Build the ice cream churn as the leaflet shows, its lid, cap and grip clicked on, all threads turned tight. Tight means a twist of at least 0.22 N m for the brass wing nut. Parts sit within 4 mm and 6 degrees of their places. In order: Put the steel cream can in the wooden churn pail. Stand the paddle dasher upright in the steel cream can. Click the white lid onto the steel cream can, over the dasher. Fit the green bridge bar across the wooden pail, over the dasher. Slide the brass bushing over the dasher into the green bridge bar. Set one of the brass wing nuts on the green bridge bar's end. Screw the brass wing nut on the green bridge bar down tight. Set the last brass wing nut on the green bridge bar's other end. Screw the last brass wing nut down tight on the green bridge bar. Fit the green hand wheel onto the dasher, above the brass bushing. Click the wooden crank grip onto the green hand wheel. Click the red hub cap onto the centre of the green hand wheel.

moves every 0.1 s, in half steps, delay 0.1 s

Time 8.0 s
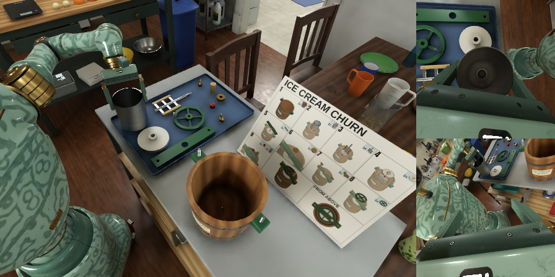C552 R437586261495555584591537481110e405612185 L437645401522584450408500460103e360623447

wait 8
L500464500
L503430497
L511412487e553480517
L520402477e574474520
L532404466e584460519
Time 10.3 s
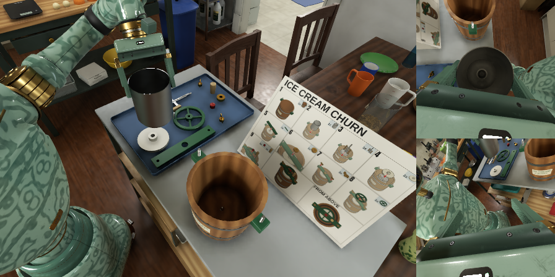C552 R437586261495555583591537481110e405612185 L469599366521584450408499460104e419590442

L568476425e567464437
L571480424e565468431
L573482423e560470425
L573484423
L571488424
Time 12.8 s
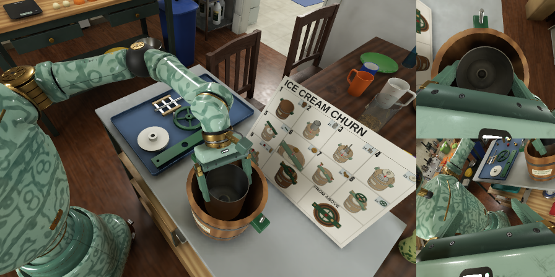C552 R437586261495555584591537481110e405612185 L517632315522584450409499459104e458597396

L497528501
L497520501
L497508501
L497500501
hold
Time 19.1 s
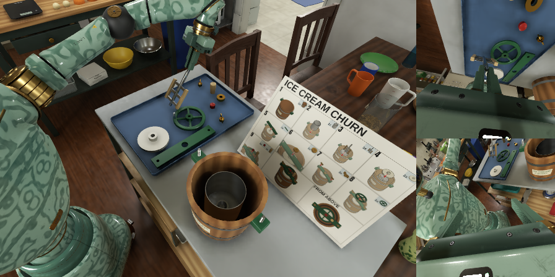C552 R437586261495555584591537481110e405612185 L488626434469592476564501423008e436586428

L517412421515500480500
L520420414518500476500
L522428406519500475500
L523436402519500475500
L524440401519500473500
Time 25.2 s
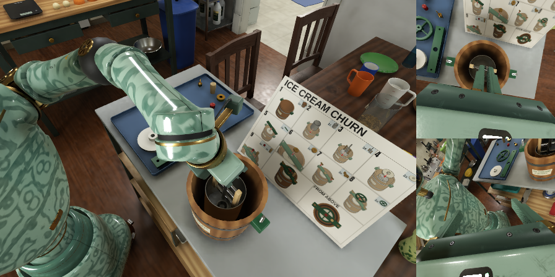C552 R437586261495555584591537481110e405612185 L515605316538588530563500422008e450571356

L498556499
L498542499
L496528501
L497512501
hold
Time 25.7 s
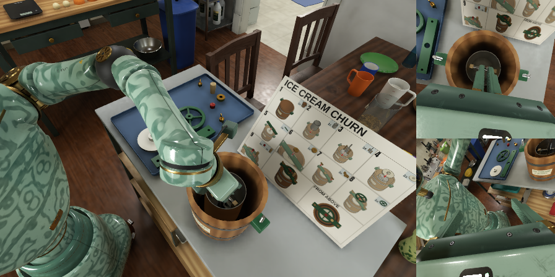C552 R437586261495555584591537481110e405612185 L515620316538587530563500422008e454577360

hold
hold
L500498500500500500500
hold
hold
hold
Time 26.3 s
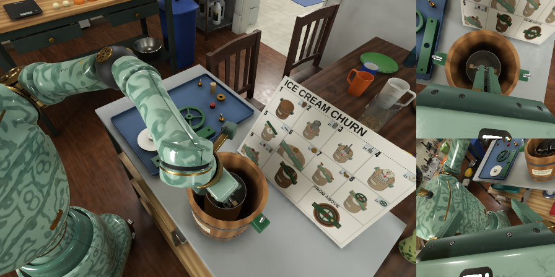C552 R437587261495555584591537481110e405612185 L515620316538587530563500422008e454577360

L499500502500500500516
hold
hold
L498498499
hold
L497480501
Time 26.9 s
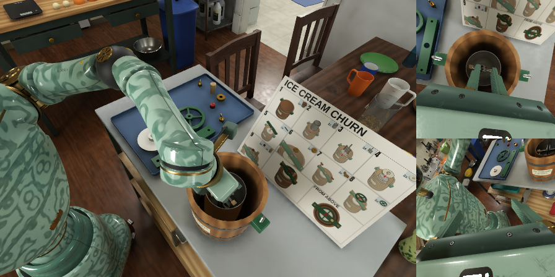C552 R437586261495555584591537481110e405612185 L515621316538587530563500422024e454577360

L499454504498502499500
L493450515499520497500
L484460530499540496500
L478478548497552495500
L473494558497556495528
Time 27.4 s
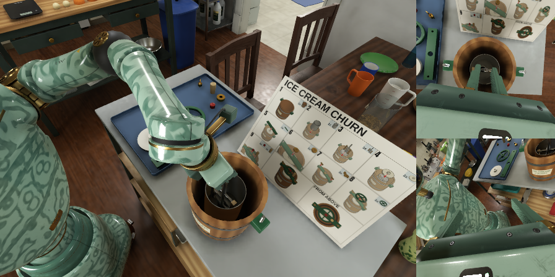C552 R437586261495555584591537481110e405612185 L513611319544587523550498413024e453572369

L464506566497556495500
L458512571497556495500
L453518575497558495500
L446524577499558496500
L439528577499556496500
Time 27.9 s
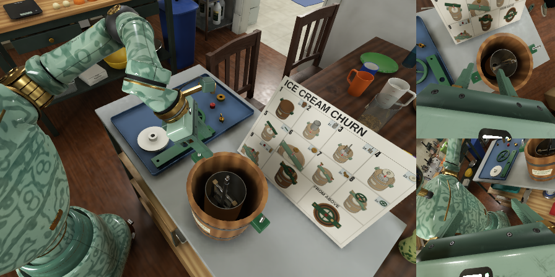C552 R437586261495555584591537481110e405612185 L503613338555583494497495400052e447577408

L433532577497556495500
L427536577497556495500
L420536577499554496500
L418540577499550496500
L419544575499548497500
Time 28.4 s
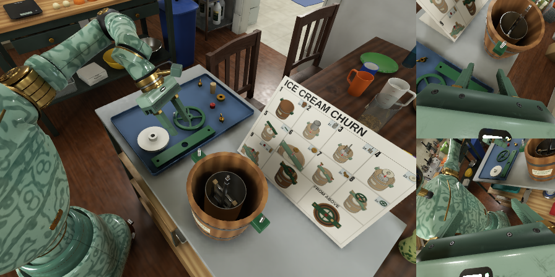C552 R437586261495555584591537481110e405612185 L484622359549580465446496416052e424594440

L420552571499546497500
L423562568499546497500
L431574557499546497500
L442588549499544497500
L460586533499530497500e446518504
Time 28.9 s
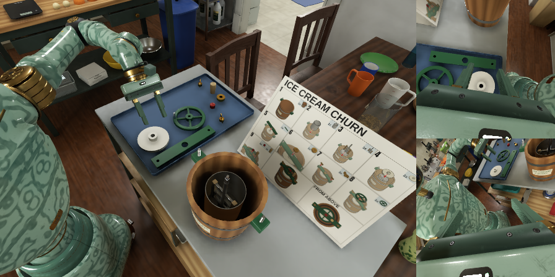C552 R437586261495555584591537481110e405612185 L463638377533577446415499447052e390608452

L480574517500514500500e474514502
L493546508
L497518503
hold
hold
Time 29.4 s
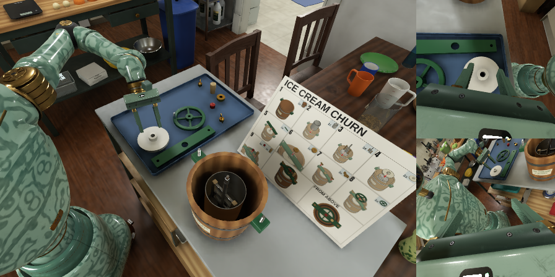C552 R437586261495555584591537481110e406613185 L457654382526577441408500460052e382610452

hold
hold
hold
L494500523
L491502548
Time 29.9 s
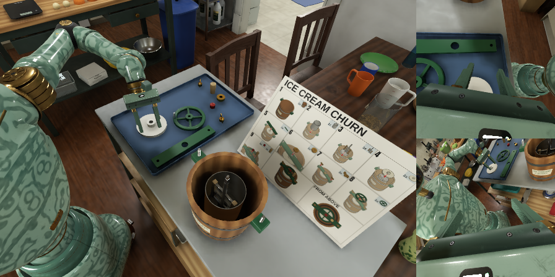C552 R437586261495555584591537481110e406613185 L457654382526577441408500460052e382610453

L488508563
L487518565
L491534539500500500500
L496548513e494506500
L497542501e504508499
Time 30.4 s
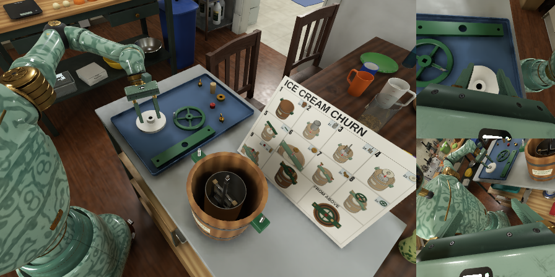C552 R437586261495555584591537481110e406613185 L454658396526576441408500460052e372611452

L498528499
L497514501
L500502500
L500500500
L500500500500500500460
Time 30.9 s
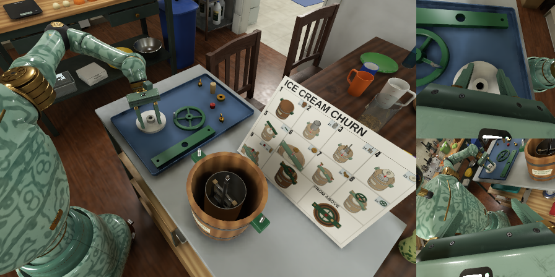C552 R437586261495555584591537481110e405612185 L454665396526577441408500460052e373612452

L500498500500500500460
L500498500500500500460
L498498499500500500487
hold
L500500500
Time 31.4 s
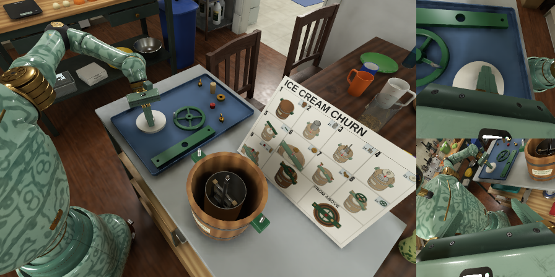C552 R437586261495555584591537481110e405612185 L454665396526577441408500460000e373612452

hold
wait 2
L498498499500500500540
L498498499500500500540
L500500500500500500540
L500500500500500500518
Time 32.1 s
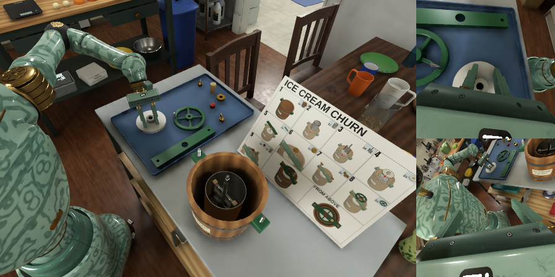C552 R437586261495555584591537481110e405612185 L454665396526577441408500460043e373612452

hold
hold
L498498508
L496496518
L494496523
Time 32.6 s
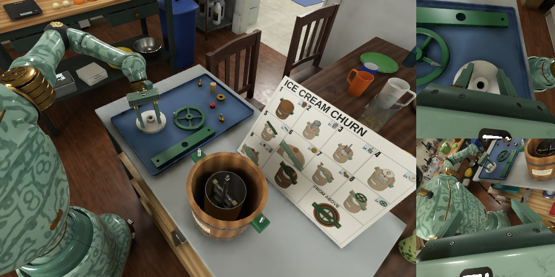C552 R437586261495555584591537481110e405612185 L454665397526577441408500460052e372612452

L494498523
L494500523
L493502521
L496502513
L498502506
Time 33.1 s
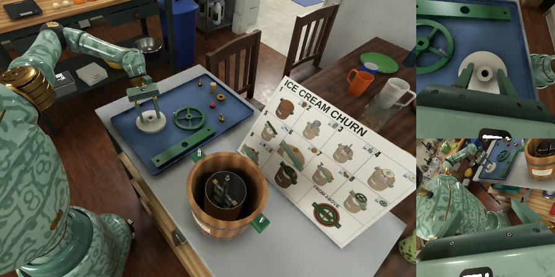C552 R437586261495555584591537481110e405612185 L453665403526577441408500460052e369611451

hold
hold
L500498500500500500460
L500498500500500500460
L500500500500500500469
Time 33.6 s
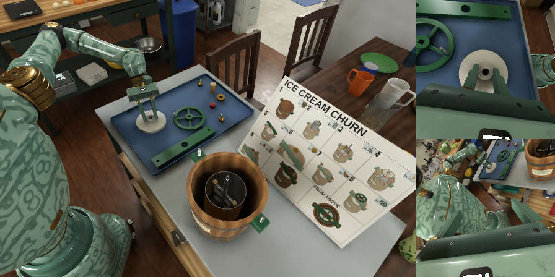C552 R437586261495555584591537481110e405612185 L453665404526577441408500460030e369611451

hold
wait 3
L501466498
L504430495e494502500
L511410487500496500500e504500501
L521402475500492500500e524498504
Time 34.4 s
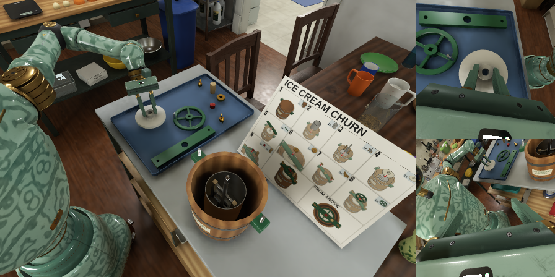C552 R437586261495555584591537481110e405612185 L453655403526577441409500459030e368611451

L530404459500490500500
L538412447498490499500
L546422437498488499500
L550430430498488499500
L554438425501488498500
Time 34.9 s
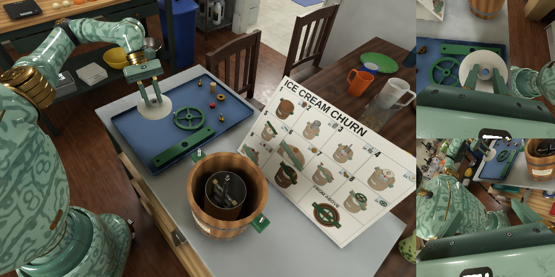C552 R437586261495555584591537481110e405612185 L463631389531577444413499450030e382608453

L557446422501488498500
L558452420498488499500
L558454420498486499500
L558458418499486497500e596464462
L559460416499486497500e594460451
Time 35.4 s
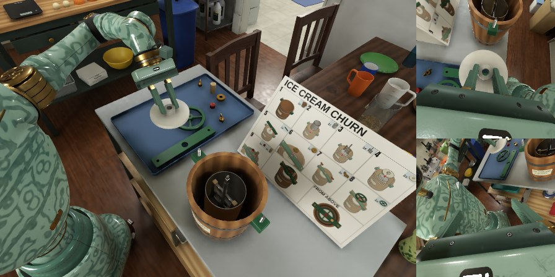C552 R437586261495555583591537481110e405612185 L479617368538577449420499440030e411601447

L561464417501486498500e588462442
L561470417501486498500e584464435
L561472417498486499500e576466428
L561476415498486499500e571470422
L563480415501486498500e564472418
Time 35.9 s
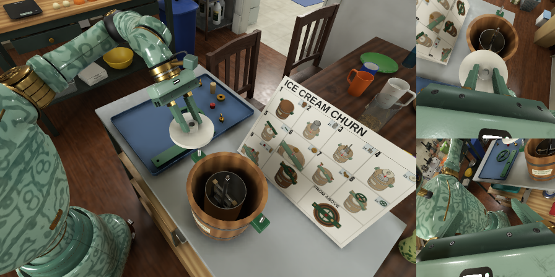C552 R437586261495555583591537481110e405612185 L496608344544577453428498430030e435590430

L563484415501486498500e558474412
L564490413499484497500e550478409
L563500417499484497500e542482409
L551516434501486498500e532494428
L535530457501490498500
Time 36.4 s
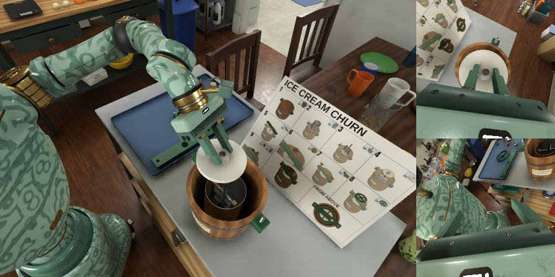C552 R437587261495555583591537481110e405612185 L514605320550577460439499421030e451583405

L519522481
L505508497
hold
hold
hold
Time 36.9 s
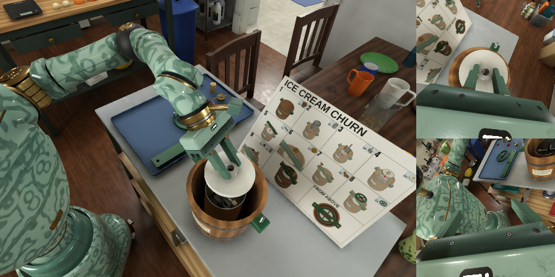C552 R437586261495555584591537481110e405612185 L517609316552576461441499419030e454584399

hold
hold
L499500502
hold
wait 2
L496516501
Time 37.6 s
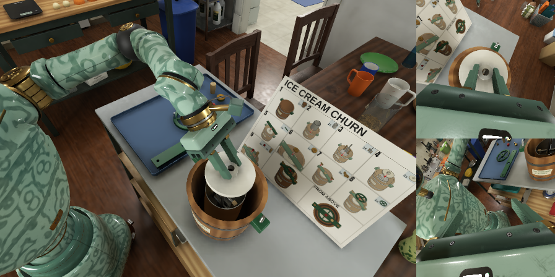C552 R437586261495555584591537481110e405612185 L517610316552576462441499419030e454584399

L494536500
L496544501
L498544499
L498544499
L499544502
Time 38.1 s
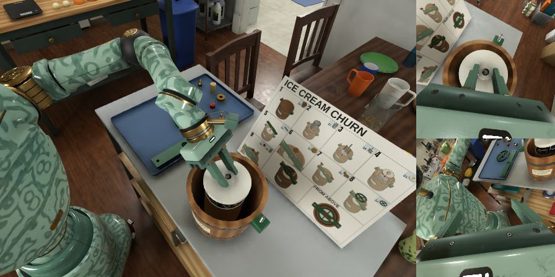C552 R437586261495555584591537481110e405612185 L517619316552576462441499419030e455589400

L499540502
L500534500
L500528500
L500524500
L500522500
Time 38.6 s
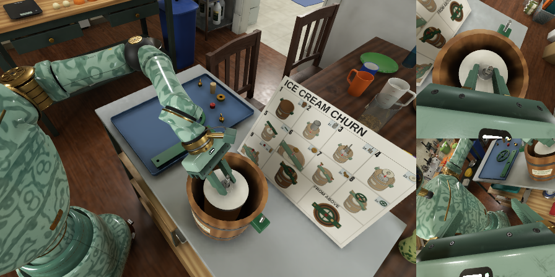C552 R437586261495555584591537481110e405612185 L517630317552577462441499419030e456595401

L500524500
L500526500
L500524500
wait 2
L499510502
L497498501
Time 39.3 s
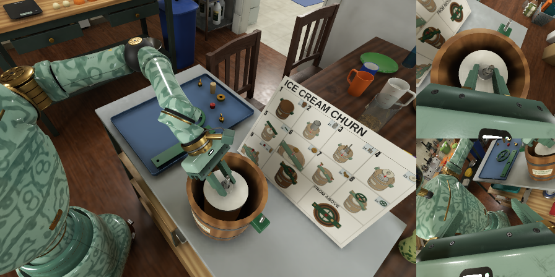C552 R437586261495555584591537481110e405612185 L517631316553575461441499419030e456596402

L497496501
L497494501
hold
hold
L497498501
L497502501500500500518
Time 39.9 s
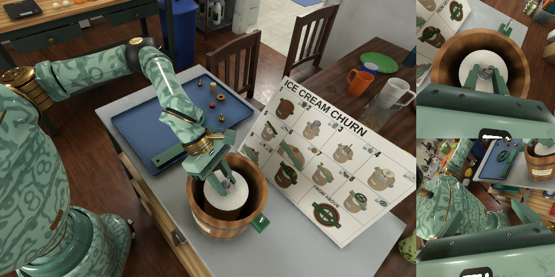C552 R437586261495555584591537481110e405612185 L517631316552576461441499419030e456596402

hold
L497502501
hold
L497496501
L491472508501498503500
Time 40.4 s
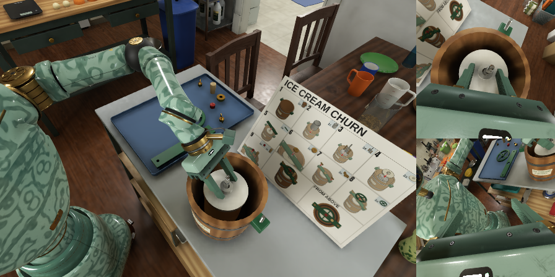C552 R437586261495555584591537481110e405612185 L517631317552576461441499419048e456596402

L486446517501494503500
L479436539500478506500
L475444563501460511500
L486472575500448513500
L498500577499444515500
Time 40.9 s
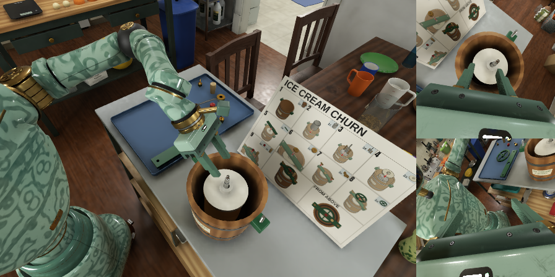C552 R437586261495555584591537481110e405612185 L512618327554579473460496408048e452587405

L497518579501444515500
L487526584503442516500
L468528591501442515500
L450528595501444515500
L435530597501446515500
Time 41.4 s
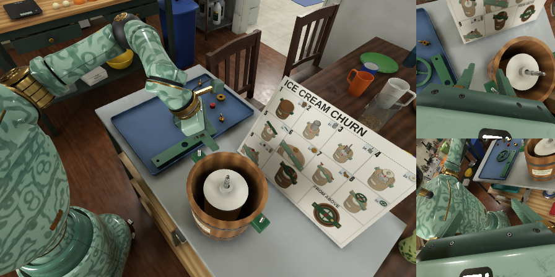C552 R437586261495555584591537481110e405612185 L507624350549587501514494401048e448584412

L425534595502448513500
L425550587502452513500
L434574575502456513500
L450594555501466511500e483536532
L465604537499474508500
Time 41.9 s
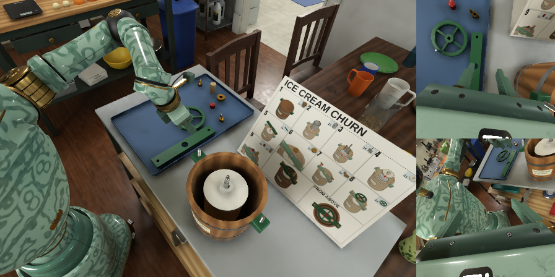C552 R437586261495555584591537481110e405612185 L489639373534592521556498417048e439588425

L479592520501486504500
L489572507501496503500
L496540501
L497512501500500500500
hold
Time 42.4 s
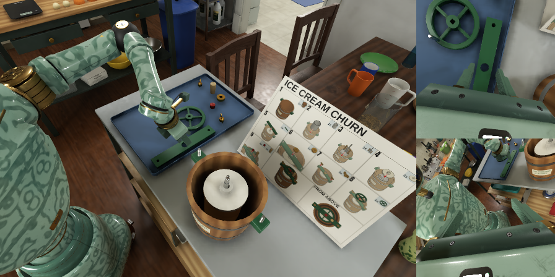C552 R437586261495555584591537481110e405612185 L486658377529593524563500422048e439597428

hold
hold
hold
L499498497
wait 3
L498528499
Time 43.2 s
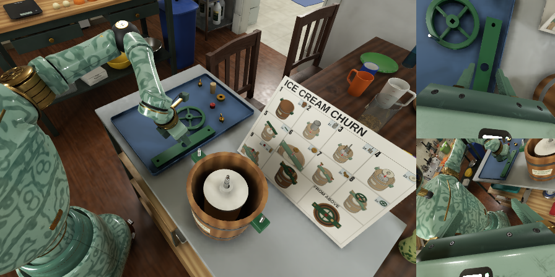C552 R437586261495555584591537481110e405612185 L485657376529593524563500422048e439597428

L498554499500498500500
L498552499
L498536499
L498518499
hold
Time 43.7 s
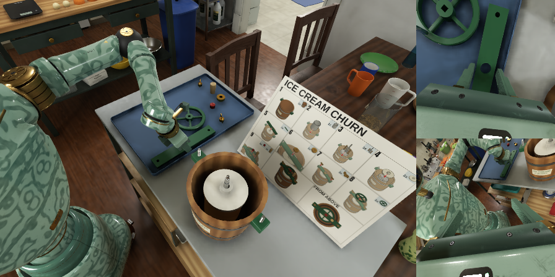C552 R437587261495555584591537481110e405612185 L485667376528593524564500423048e440602427

hold
L500498500500500500460
L499498502500500500460
L499500502500500500460
L500500500500500500490
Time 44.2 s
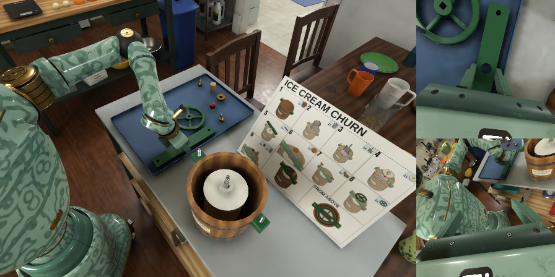C552 R437586261495555584591537481110e405612185 L485669376529593524564500423041e440603427

L498498499500500500490
L498498499500500500490
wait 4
L500468500
L501434498500502500500
L504406493500508500500
